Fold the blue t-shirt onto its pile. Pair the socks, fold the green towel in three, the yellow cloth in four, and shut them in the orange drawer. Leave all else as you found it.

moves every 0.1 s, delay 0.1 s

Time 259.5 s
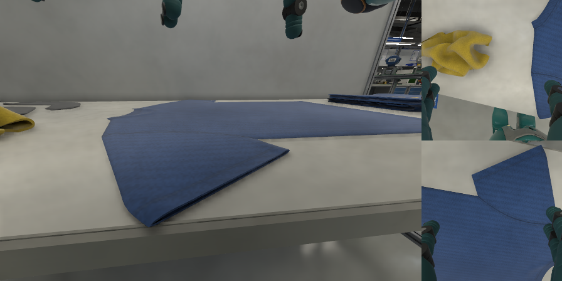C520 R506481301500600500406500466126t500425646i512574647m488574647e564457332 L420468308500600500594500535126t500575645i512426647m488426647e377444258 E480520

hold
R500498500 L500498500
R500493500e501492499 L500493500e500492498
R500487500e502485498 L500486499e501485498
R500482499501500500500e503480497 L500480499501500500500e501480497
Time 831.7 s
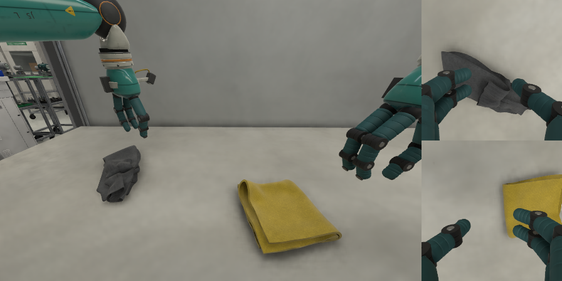C525 R563533302480598497403480490052t500465646i512534647m488534647e623496251 L446533347500599510577507436049t500534645i512468647m488467647e402485282 E500525

B506528500
B505524501
B504521501
B504517500
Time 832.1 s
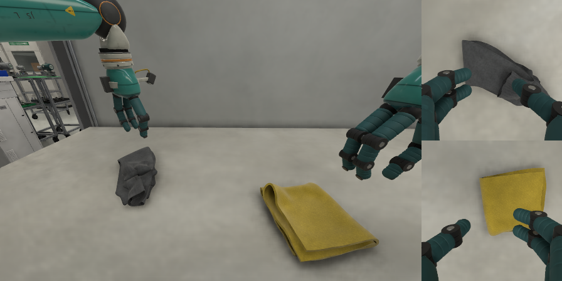C525 R563533302480598497403480490052t500465646i512534647m488534647e624496251 L446533347500599510577507436049t500534645i512468647m488467647e403485282 E500525

B503513500
B502508500
B501504500
hold
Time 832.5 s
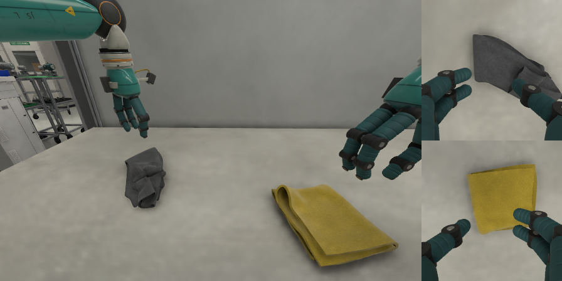C525 R563533302480598497403480490052t500465646i512534647m488534647e623496251 L446533347500599510577507436049t500534645i512468647m488467647e402485282 E500525

hold
hold
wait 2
R500499500 L500498500
R500498500e502501502 L500497500e497502502
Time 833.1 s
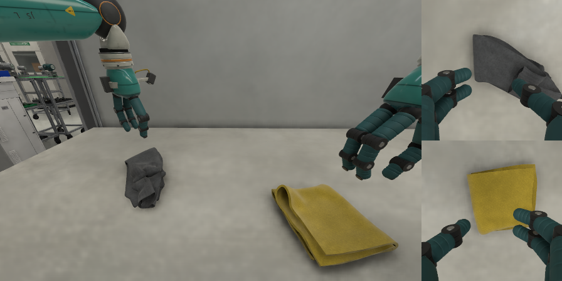C525 R563533302480598497403480489052t500465646i512534647m488534647e623496251 L446533347500599510577507436049t500534645i512468647m488467647e402485282 E500525

Re503504505 Le495506505
R500499500e504507507 L500500500e493510507
Re505508508 L500496501501500500500e492510509
Re505510509 Le493513509
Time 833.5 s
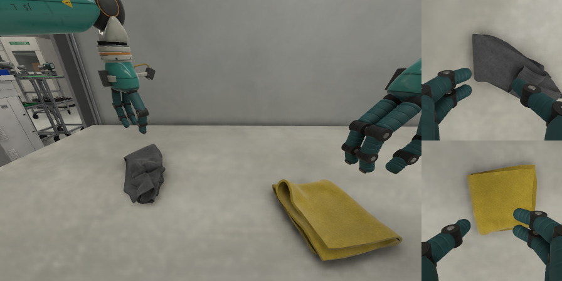C525 R563529302480598497403480490052t500465646i512534647m488534647e624493253 L446529348500599510577507436049t500534645i512468647m488467647e400483284 E500525

Re505511510 Le494515510
Re504511510 Le495515510
R500499501e503512510 L500499501e497515510
Re502512510 Le498514509
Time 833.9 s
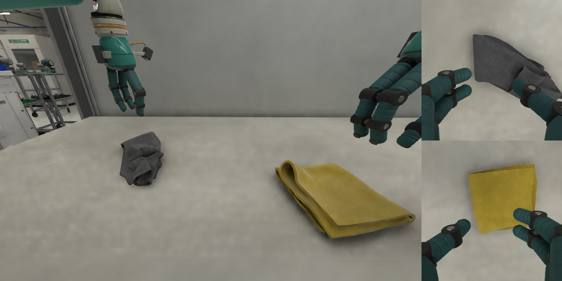C525 R563516303480598497403480489052t500465646i512534647m488534647e626487260 L446516349500599511577507436049t500534645i512468647m488467647e397479290 E500525

Re502512509 Le499514508
R500500500e501510507 L500499500e499512507
Re501509506 L500501500e500510506
Re500507504 Le500508504
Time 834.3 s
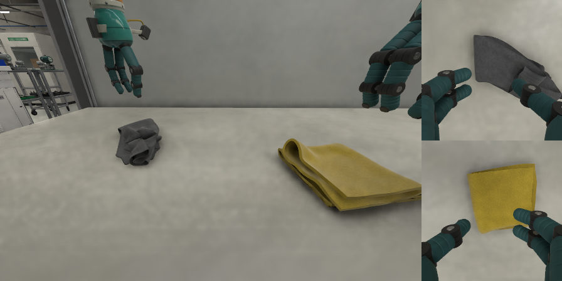C525 R563508305480598498403480489052t500465646i512534647m488534647e626482264 L446507350500599511577507436049t500534645i512468647m488467647e396475294 E500525

R500501500e500505503 L500502500499500500500e501506503
hold
hold
hold
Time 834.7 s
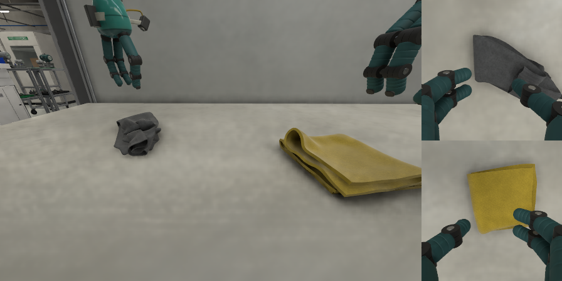C525 R563504305480598497403480489052t500465646i512534647m488534647e626480266 L446504350500599510577507436049t500534645i512468647m488467647e397473296 E500525

hold
L500501500
L500501500
R500508501e503499496 L498508504497500498500e499498500
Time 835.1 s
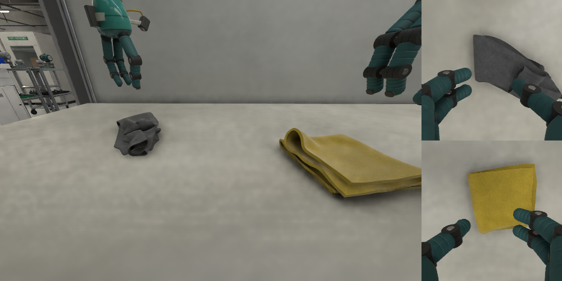C525 R563504305480598497403480489052t500465646i512534647m488534647e626480266 L446504350500599510577507436049t500534645i512468647m488467647e397473295 E500525

R500518502500498501500t500501500i500499500m500499500e505497492 L496519509494499496500e499495500
R500522502500497501500e506495491 L495524511492499495500e502499502
R501521502500498500500e506493492 L495524511491499495500e507505503
R501519502500498500500e503496495 L496522509491499495500
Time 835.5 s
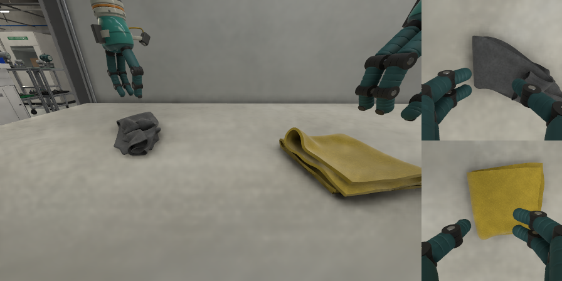C525 R562511306480598496403479487051t500465646i512534647m488534647e628478263 L444511354506600501578496437049t500534645i512467647m488467647e397472296 E500525

R500517502501497501500 L497518506492499495500
R500516500 L498516504494500496500
R500514500 L498513502
R500512500 L499512501500500500500
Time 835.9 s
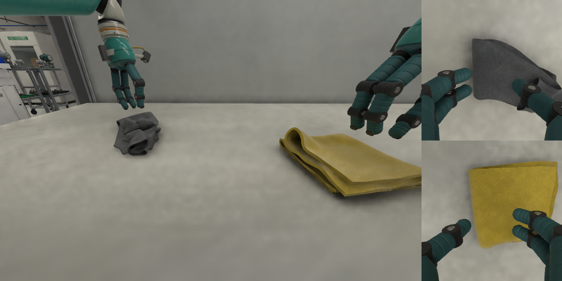C525 R562519306479598497404479484050t500466646i512533647m488533647e629479261 L443519356513599490577484439049t500534645i512467647m488467647e401476298 E500525

R500511500 L499512501
R499511500 L500511501
R500510500 L500509501
R500508500 L500507501
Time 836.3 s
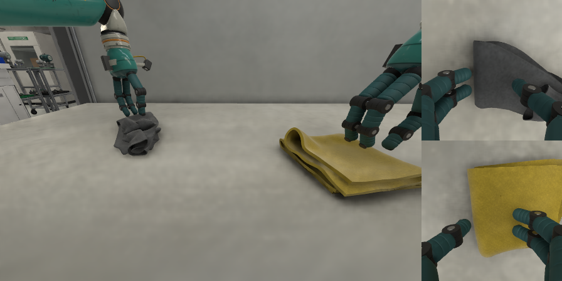C525 R562523307479598497404479484050t500466646i512533647m488533647e629481260 L443524357512599490578484439049t500534645i512467647m488467647e401477297 E500525

R500506500 L499505500
R500504500 L499503500
hold
hold
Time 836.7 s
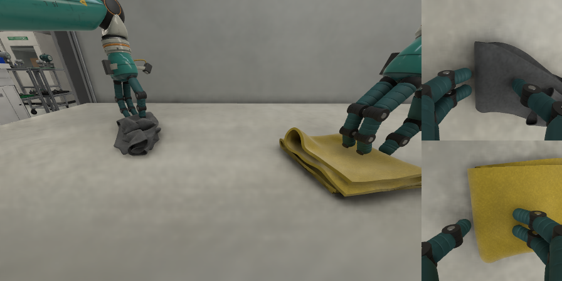C525 R562525307479598497404479484050t500466646i512533647m488533647e629482260 L443525357512599490578484439049t500534645i512467647m488467647e401478297 E500525

hold
R500501500 L500501500
R499503500 L501502500
R499504500 L501503500
R499503500
R499503500 L500501499
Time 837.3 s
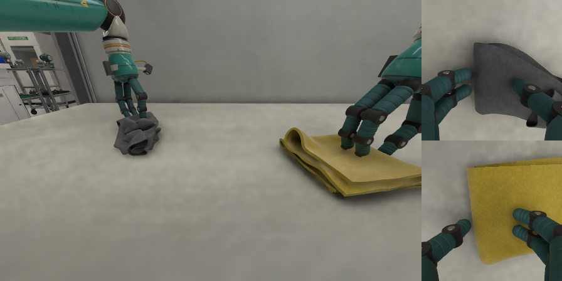C525 R562526307479598497404479484050t500466646i512533647m488533647e629483260 L443526357512599490578484439049t500534645i512467647m488467647e401479297 E500525

R499504500 L500502499
R499504500 L500502500
R499504500 L500502500
R500504500 L500502500
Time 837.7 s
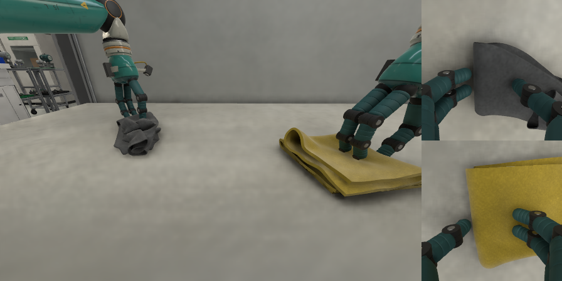C525 R562528307479598497404478484050t500466646i512533647m488533647e629484260 L443527357512599490578484439049t500534645i512467647m488467647e401479297 E500525

R499504499 L500502500
hold
R500504500499500500500 L501502500
L501502500
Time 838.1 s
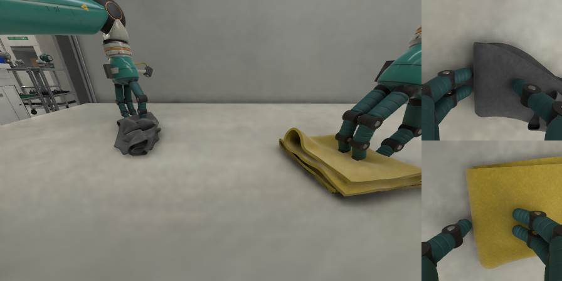C525 R562528307479598497404479484050t500466645i512533646m488533647e629484260 L443528357512599490578484439049t500534645i512467647m488467647e401479297 E500525

R499503499 L500502500
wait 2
Rt500501501i500498500m500498500 Lt500499500i500501500m500501500
Rt500505500i500496500m500496500 L501502500t500497500i500502500m500502500
R498503499t500513497i500490498m500490498 L502502499t500491498i500507499m500507499
R497503499t500524493i500482496m500482496 L503502498t500483495i500513497m500514497
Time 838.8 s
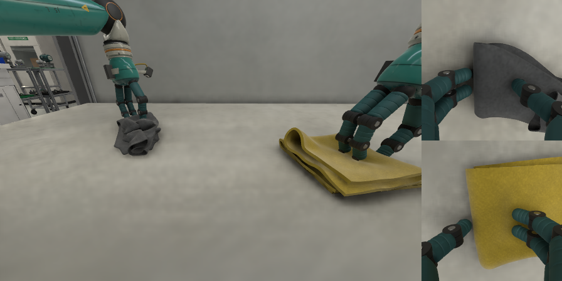C525 R562528307480598497404479484045t500469645i512531646m488531647e628484260 L443528357512599491578485439046t500532645i512469646m488468646e401480297 E500525

R497501500t500528489i500476493m500476493 L503501498t500474491i500521495m500521495
R497501500t500520492 L502500498t500475491i500521494m500521494
R497502500t500510498i500488498m500488498 L502501498t500486496i500514497m500513497
R497502499t500506499i500493499m500492499 L502502499t500496501i500506500m500506500
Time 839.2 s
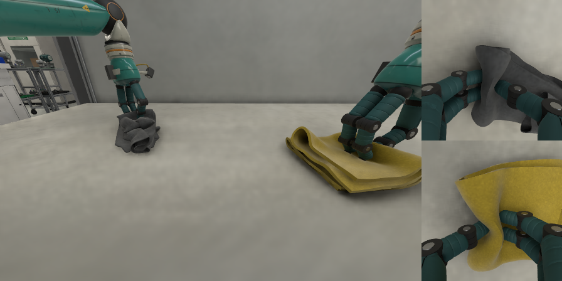C525 R560528306479598496404479484010t500489640i512516643m488516643e628485261 L444528356512599490578484439005t500509639i512487642m488487642e401480297 E500525

R497502499t500489505i500507503m500506503 L503502499t500499502i500503501m500503501
R497502499t500494504i500503502m500503502 L503502498t500501502i500502501m500502501
R496502499t500499502i500500501m500500501 L503502498t500504503i500499501m500499501
R496503499t500509498i500494499m500494499 L502502498t500508504i500496502m500496502
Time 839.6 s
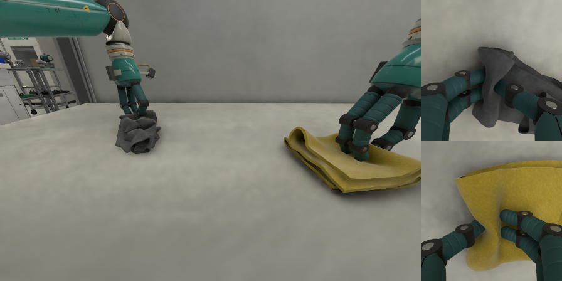C525 R559528306479598497404479484018t500482644i512518645m488518645e628485262 L445529355512599490578484439006t500510641i512487645m488487644e401480297 E500525

R497503499t500516494i500489497m500489497 L502502498t500506504i500498502m500498502
R497502499t500522489i500483494m500483494 L502502498t500502501i500501500
R497502500i500483494 L502503498t500495499i500506498m500505499
R497503500t500524486i500480492m500480492 L502503498t500488495i500511496m500511496
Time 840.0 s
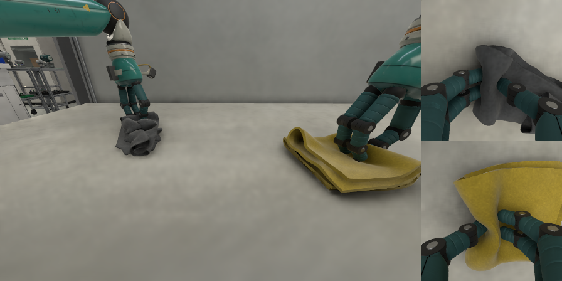C525 R558528306479598497404479484009t500487643i512514644m488514645e627486262 L446528354512599490578484439013t500514644i512485647m488484647e401481297 E500525

R497503499t500525486 L502502498t500483492i500515494m500515493
R497502499i500481492m500481492 L502503498t500476486i500520490m500520490
R497502499t500526485m500481491 L502503498t500476486i500520490m500520490
R496502500 L502502498t500476486i500520490
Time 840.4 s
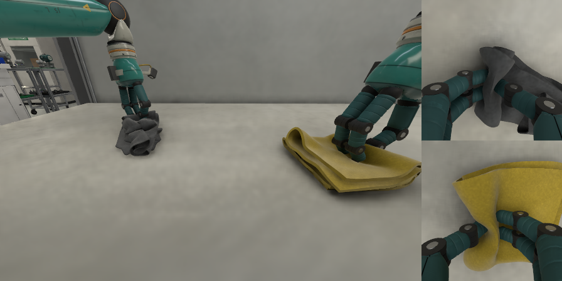C525 R557528306479598496404479484007t500488643i512513644m488513644e626486263 L447529353512599490578484439003t500510643i512489645m488489645e401481297 E500525

R496502500i500481491 L502502498
Rm500480491
R499503499 L501503500
hold
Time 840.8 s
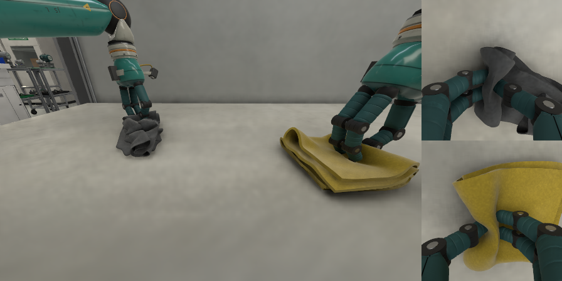C525 R555528306479598496404479484007t500488643i512513644m488513644e626487264 L448529353512599490578484439003t500509642i512489645m488489644e401481297 E500525

hold
R500504500 L500503500
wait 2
R499498500i500481492 L501498499
R498493499 L501493498
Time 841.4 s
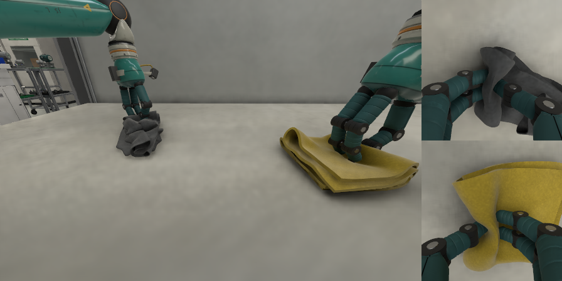C525 R555528306479598497404478484007t500488643i512512644m488513644e626487264 L448529353512599490578484439003t500509642i512489645m488489644e401481297 E500525

R497491499 L501490498
R497489500i500480491 L501489498
R498488500 L502489498
R498488500 L502488498
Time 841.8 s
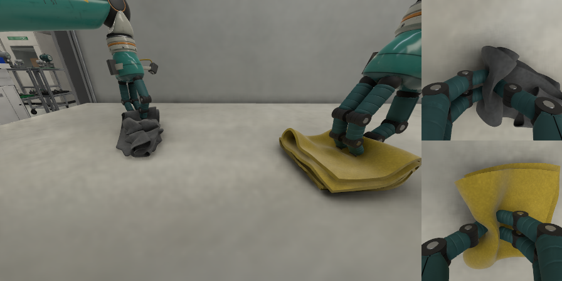C525 R554524305479598496404479484007t500488643i512513644m488512644e625486266 L449525352512599490578484439003t500509642i512490645m488489644e400479297 E500525

R498489500 L501488498
R498489500 L501488498
R498489500 L502489498
R497488499 L502489498
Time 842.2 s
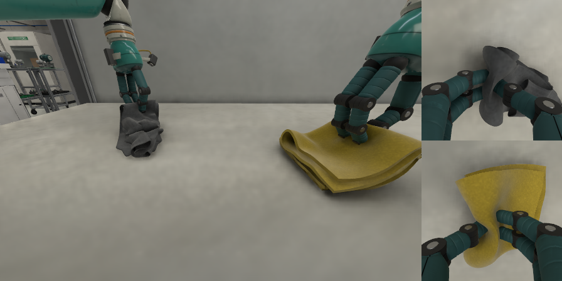C525 R553519305479598496404479484007t500488643i512512644m488512644e625484267 L449520351512599490578484439003t500509642i512490645m488489645e400477297 E500525

R497489499 L502489498
R498490500 L501490498e498491500
R499494500 L500494498
hold
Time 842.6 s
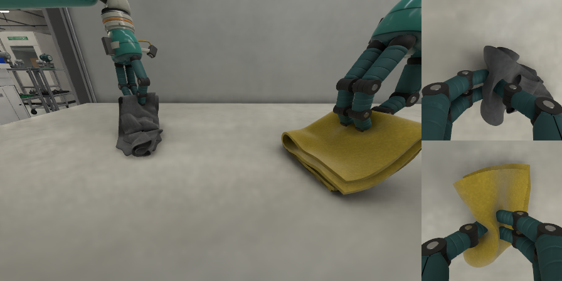C525 R552515305479598496404479484007t500488643i512512644m488512644e624482269 L450515350512599490578484439003t500509642i512490645m488489645e400474297 E500525

hold
hold
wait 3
R498492501500503500500 L502490495501503501500e498490500
R497484502500507500500 L504479490502507502500e495481499
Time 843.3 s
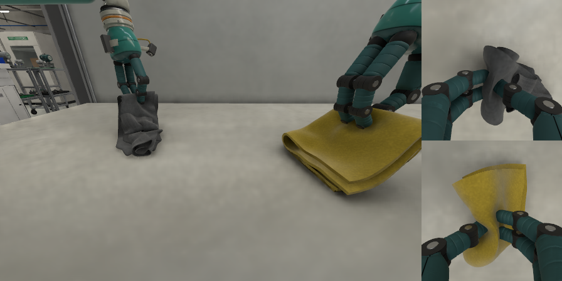C525 R552514305479598496404479484007t500488643i512512644m488512644e624482270 L450515350512599490578484439003t500509642i512490645m488489645e400474297 E500525

R496481502500509500500e499485506 L504475489503508502500e495481499
R496483503500509500500e501480505 L504478488502508502500e496482498
R495483504500509500500e499483505 L504477489502508502500e496478498
R495484504500510500500 L504478489502507502500e496477497
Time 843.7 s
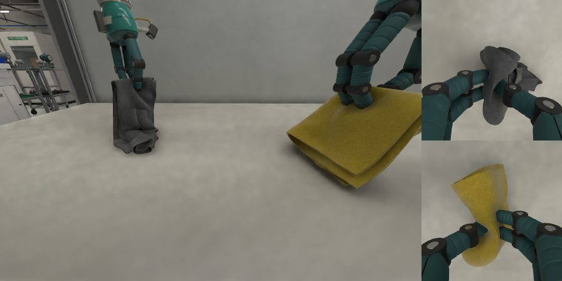C525 R551507306479598499402479495007t500488643i512512644m488513644e623476272 L452505345508599493571489430003t500509642i512490645m488489645e398465297 E500525

R495486504500509500500 L504479488502508501500e495479496
R495487504500509500500 L504481488502508501500e497483497
R494488504500509500500 L504481489503508502500e498484497
R494489505500510500500 L504482489503508502500e499481497
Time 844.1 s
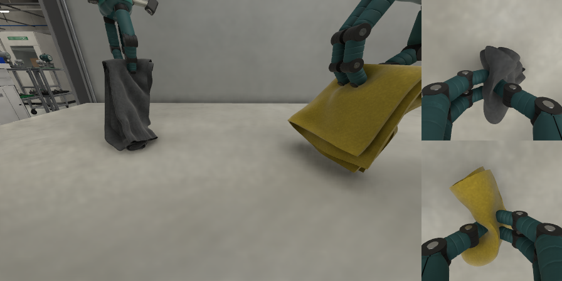C525 R548500308479598502403479509007t500488643i512512644m488513645e621472275 L453496340505600496562493422003t500509642i512490645m488489645e396456295 E500525

R494491505500512500500 L503484488502507502500e499484497
R494491505501514501500 L503483488502507501500
R493492506501515501500 L504484488502508500500
R493493506500515501500 L504484488502508500500e499487497
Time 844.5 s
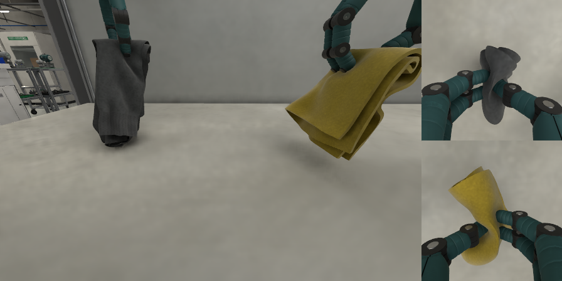C525 R546496310479598506406478526006t500489643i512512644m488513645e619470278 L455488335502600500553499415002t500509642i512490645m488489645e395450294 E500525

R492493507500515501500e496490506 L504484488502507501500e498482495
R492493507501515501500e496484505 L503485487502507501500e497485496
R493493507501515500500e495487506 L504485487502508501500
R492494508501515501500 L504487488502508501500
